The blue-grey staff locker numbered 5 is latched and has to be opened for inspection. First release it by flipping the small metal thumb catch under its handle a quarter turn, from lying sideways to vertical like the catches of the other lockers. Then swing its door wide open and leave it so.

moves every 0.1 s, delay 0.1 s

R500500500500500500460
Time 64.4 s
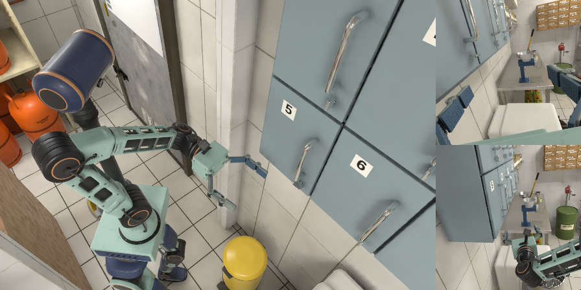C552 R524691359576507435436491424138e410646355

R500499498502500499460
R501498496506500498460
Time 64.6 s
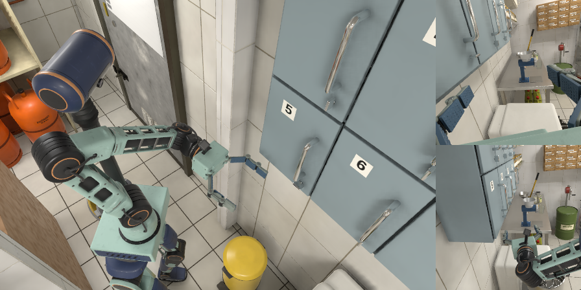C552 R524691359576507435436491424138e410646355

R501496493511500497500
R502495490514500495500
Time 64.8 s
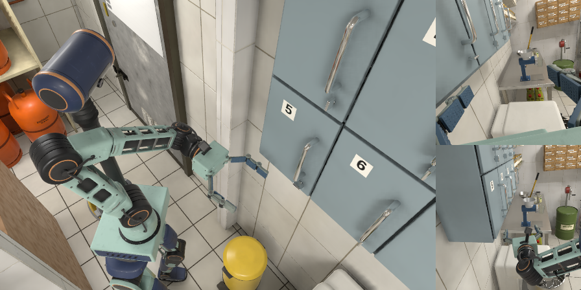C552 R524690357576510436435499424138e407647353

R502494488516499494500
R502494488517499494460
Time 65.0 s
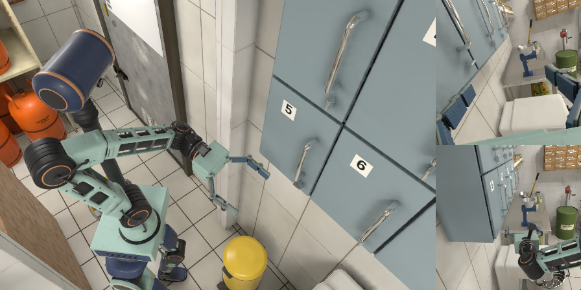C552 R524689355576513437436508424126e405647352

R502493488518499493460
R503494489518499492460
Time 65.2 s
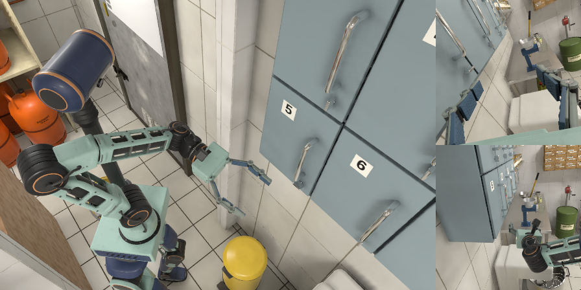C552 R525688353578518440437521425099e401649349

R503494489517499492460
R503494488516498492460
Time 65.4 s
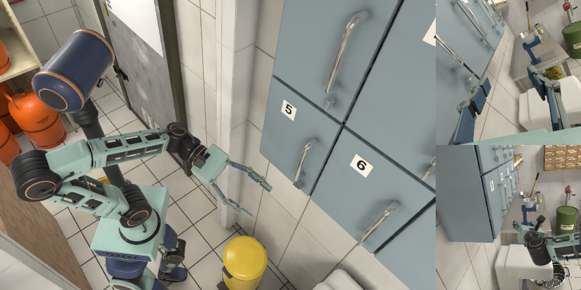C552 R526686350580522444440538430062e396652344

R502493488516498492467e485512483
R502493489517498491500e486513482
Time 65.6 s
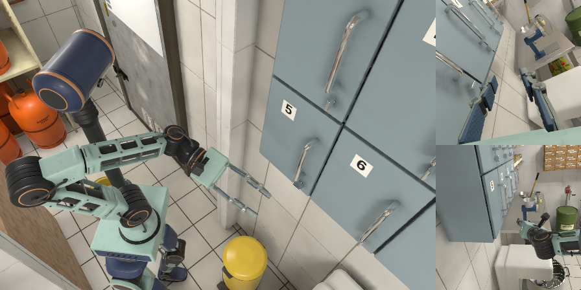C552 R526685347581523447442547433041e394654343

R503494490516497491500
R503494490516497490500
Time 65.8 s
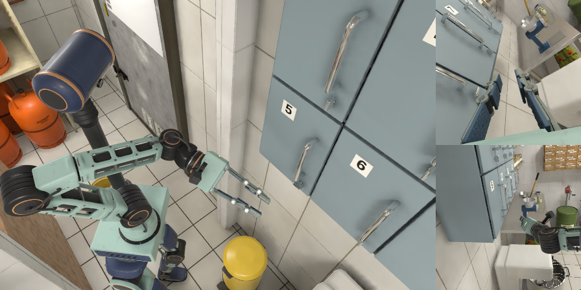C552 R527683345584524451447559439029e391656339

R503494490516496490500
R503495490515496490500
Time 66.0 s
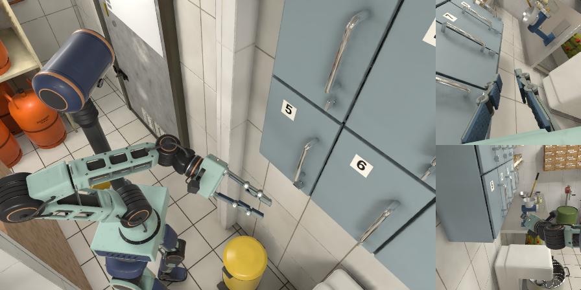C552 R527682343587524456453570446030e388659336

R504495490515495490500
R504495492514494490500e489518481
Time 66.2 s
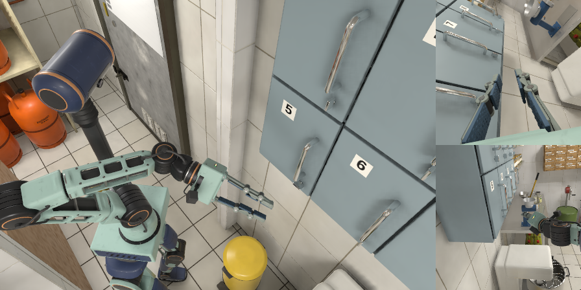C552 R528681341590522462461579452030e385663333

R504495492514493489500e490520478
R504495493514492489500e491522476
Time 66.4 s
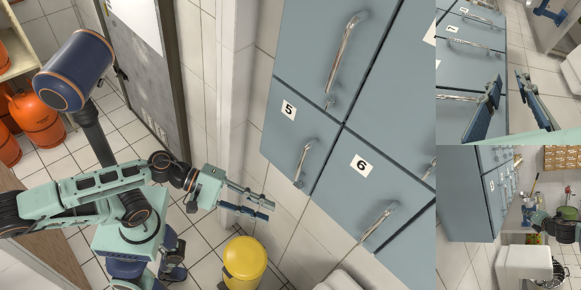C552 R529680339593518468469586460029e383666329

R504496494513491490500
R504497496512490490500
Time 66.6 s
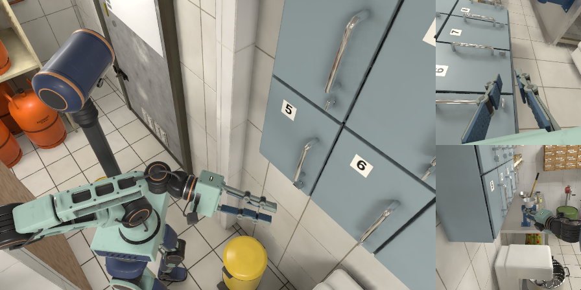C552 R530678337597512478481593469030e380674321

R505498497511488490500
R505498499510487491500
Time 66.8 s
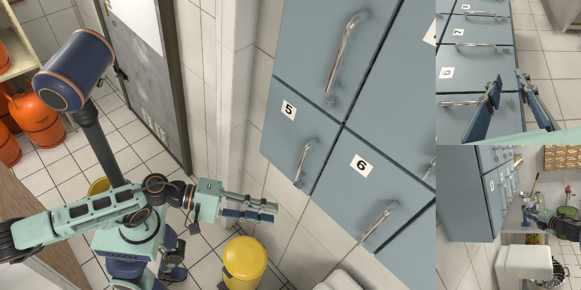C552 R531678336599508485488596475029e380677318

R505500501509485493500
R505501504507484494500
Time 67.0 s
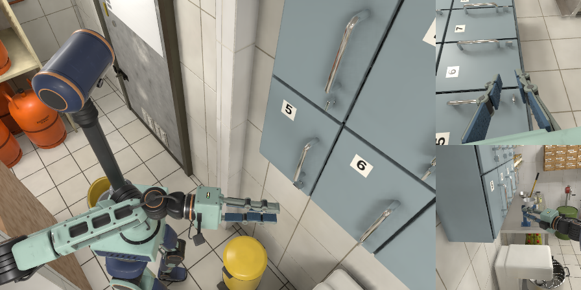C552 R532677336600503496497598481029e380685310

R505502505506483495500
R505503506505482497500
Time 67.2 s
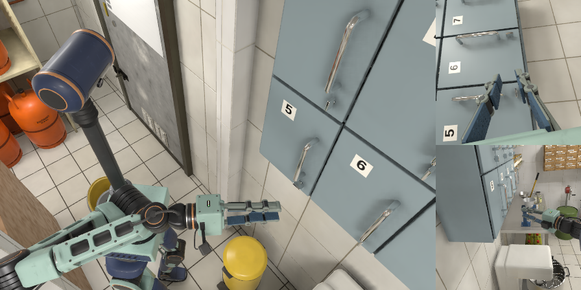C552 R533678337600498508503599486029e381692303

R505503507504482498500
R504503508504482500500
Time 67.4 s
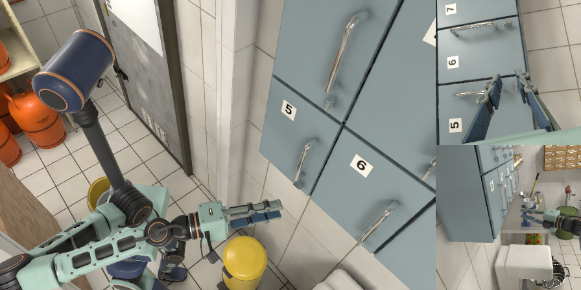C552 R535679339597495525507599491030e382693303

R504504509504482502500
R504505510503481503500e517466514
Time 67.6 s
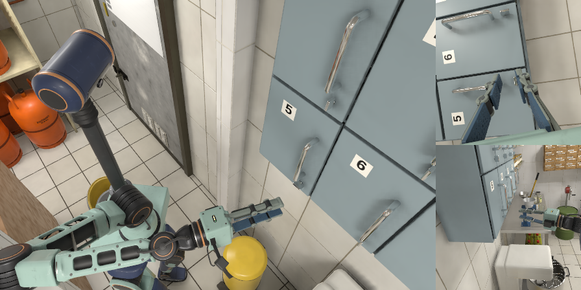C552 R535679340594495535507600494029e382689306

R504506510502482503500e523478503
R503505508502484504500e524482500
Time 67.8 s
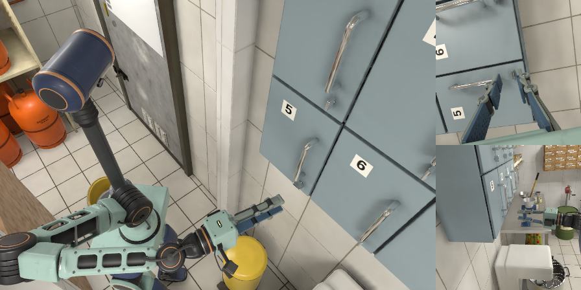C552 R536681342588497547505600497029e386681309

R502504508502487504500e521486499
R502503507502491504500e517490498
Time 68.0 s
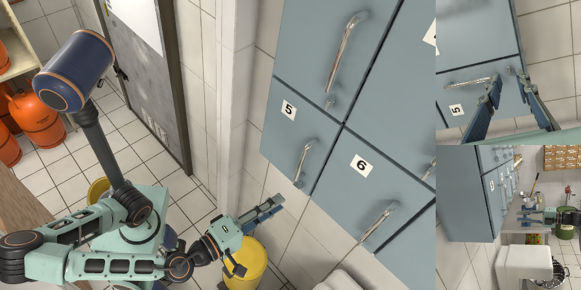C552 R537682344582498557503600499030e391677309

R501502504501495502500e510495499
R500501501500498501500e504498500
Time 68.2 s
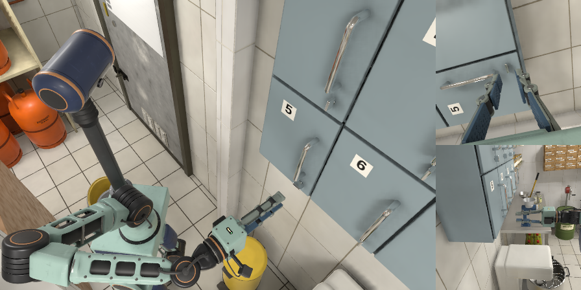C552 R537682345579500562500600500029e394675309

hold
hold
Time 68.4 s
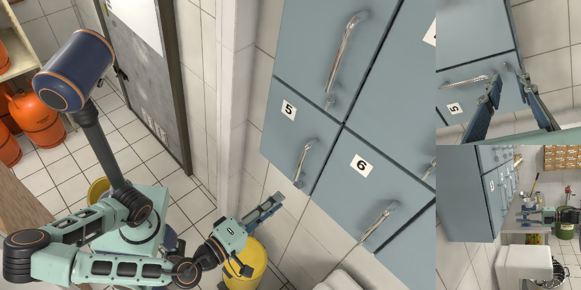C552 R537682345578500563500600500029e395674309

R501500501500500500488
R506499505
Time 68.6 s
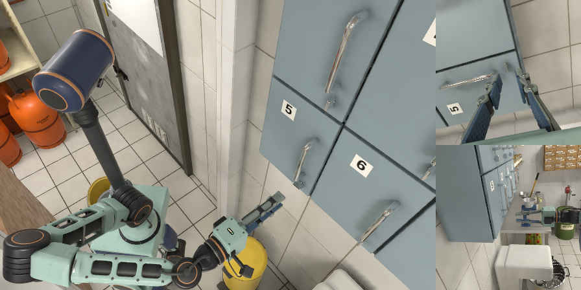C552 R537682345578500563500600500030e395674309

R513498508
R518498512
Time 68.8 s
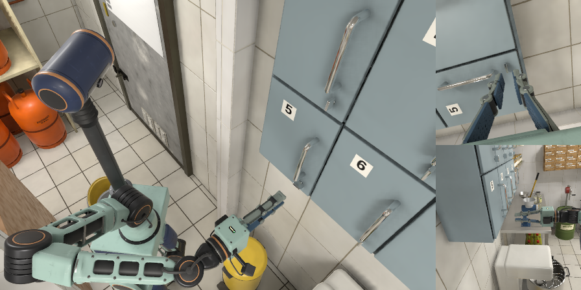C552 R539682347578500563500600500017e397674308

R520499515
R520500515
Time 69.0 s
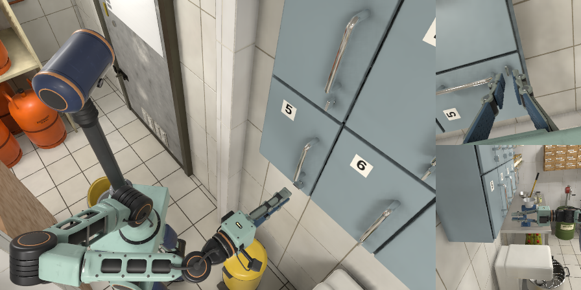C552 R543682349578500563500600500017e400673307

R519500514
R514500511
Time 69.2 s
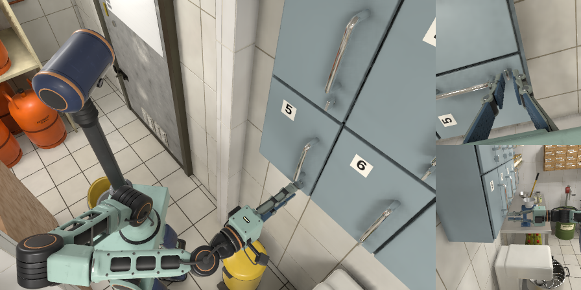C552 R548682353578500563500600500017e405673306

R509500507500501500482
R505499503
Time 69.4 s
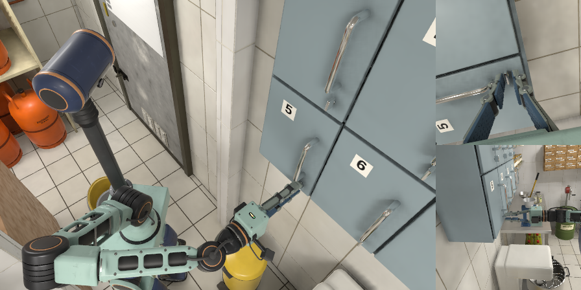C552 R550682355578500563500600500017e408673304

R502499502499500499500
R501500501494500495500
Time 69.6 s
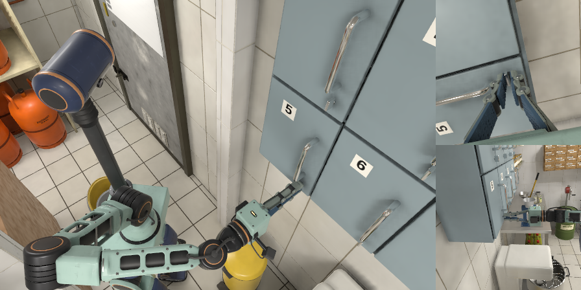C552 R551681355578500562500600500006e409673304

R500502501488500491500
R500502501476500482500e500515487
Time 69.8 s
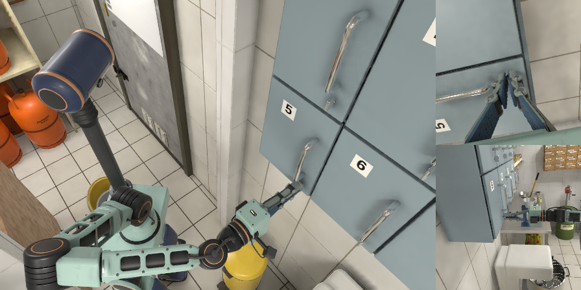C552 R551681355578500562505600495005e410673303

R500503501465500473500
R500503501459500467500
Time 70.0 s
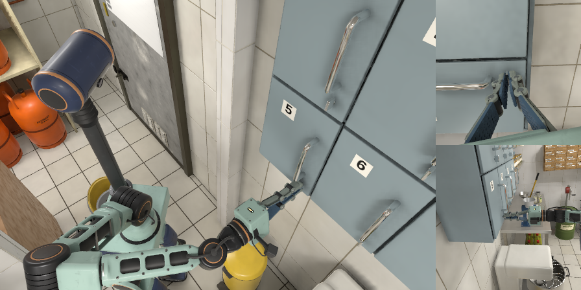C552 R551681355578500562520595475005e410676301

R501503501457499466500
R501503501457500466500e502513491
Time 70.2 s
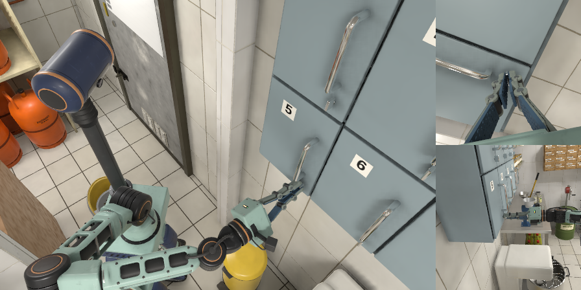C552 R551681355578500562541575448005e410681297

R501503501457500467500e501506496
R501503501464500472500e500503498
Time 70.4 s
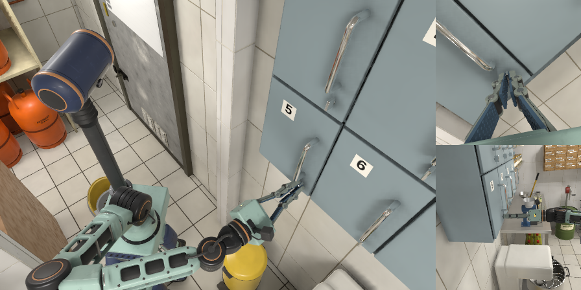C552 R551681355578500562559533426005e410685294

R501503501474500480500e500500500
R501503501483500487500
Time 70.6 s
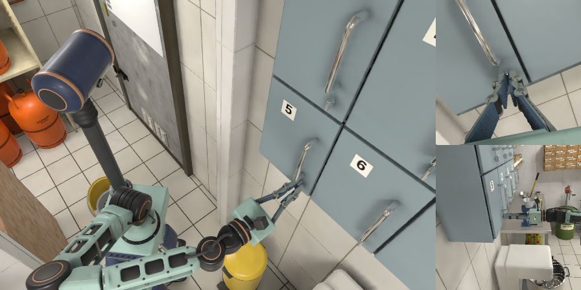C552 R551681355578500562562513422005e411685294

R501503501491500493526
R500503500
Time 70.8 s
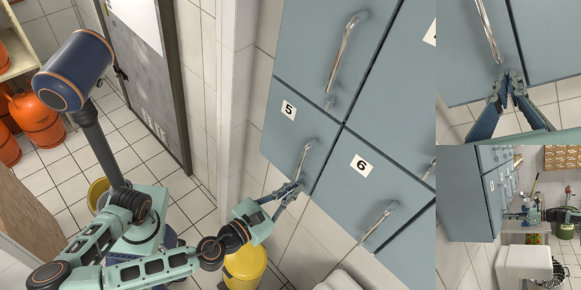C552 R551681355578500562562499422006e411685294

hold
hold
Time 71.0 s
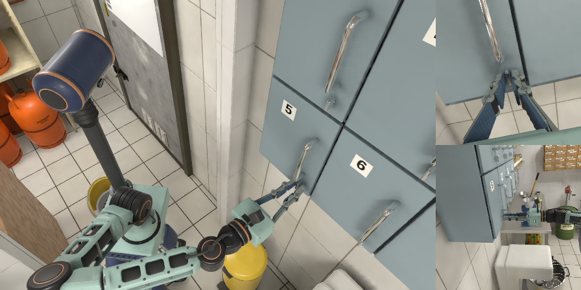C552 R551681356578500562562498422027e410686294

hold
hold
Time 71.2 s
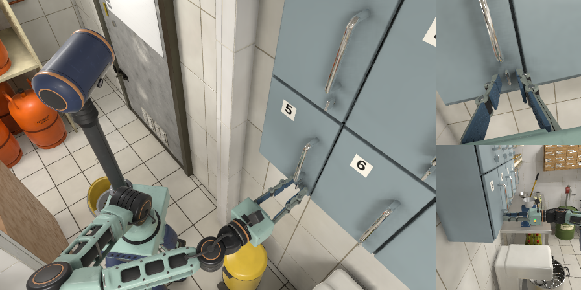C552 R551681355578500562562498422032e410686294

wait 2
R500493500501500501500
R499484499501500502500
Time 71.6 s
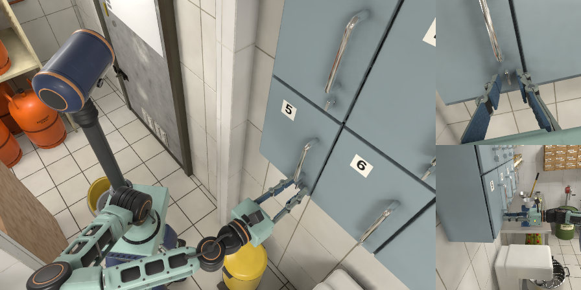C552 R551681355578500562562498422032e410686294

R495476498500501502500
R492470497499502502500
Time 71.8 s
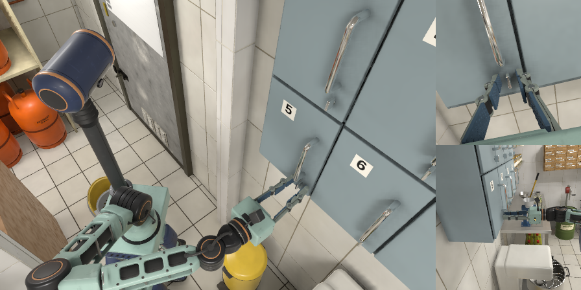C552 R551678355578500562562500422032e410683296

R493466496498504503500
R496465498497504504500
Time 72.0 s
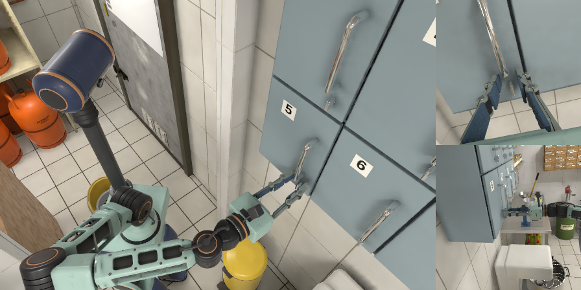C552 R549672355579502561561500421032e407677301

R499469500498504503500
R500475500499503502468
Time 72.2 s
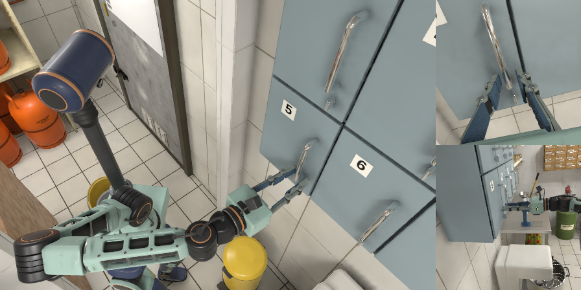C552 R548662354581507558558500418032e404666313

R500483499
R500490500
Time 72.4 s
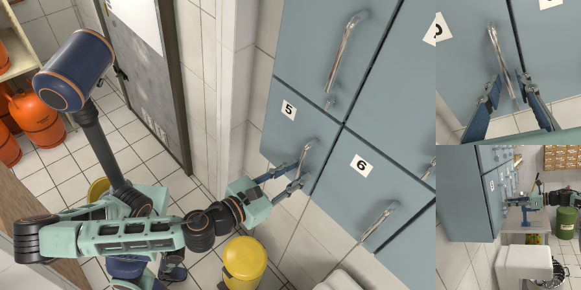C552 R548659354582508556556500417032e403664316

hold
hold
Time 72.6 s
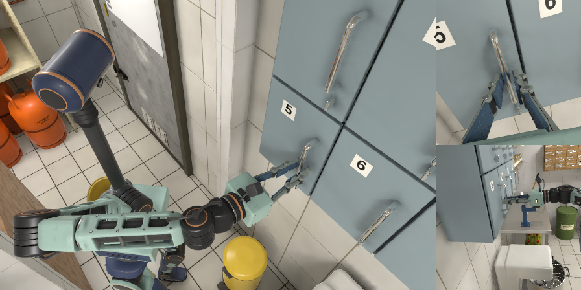C552 R548656355582509556556500417011e403663317

hold
hold
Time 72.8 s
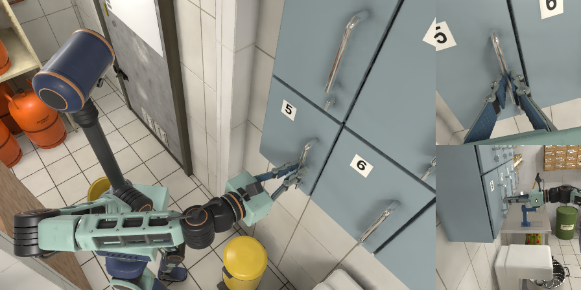C552 R548656355582509556556500417011e403663317

hold
R497500497500502499500
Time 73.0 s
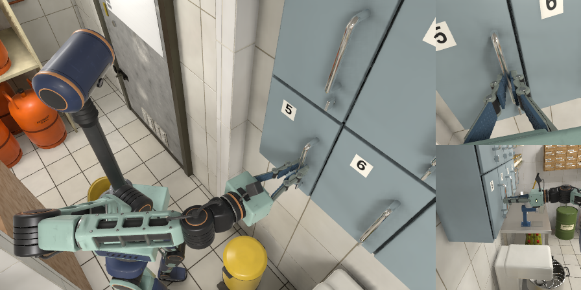C552 R548656355582509556556500417010e403663317

R492500495500504499500
R484499492500506500500
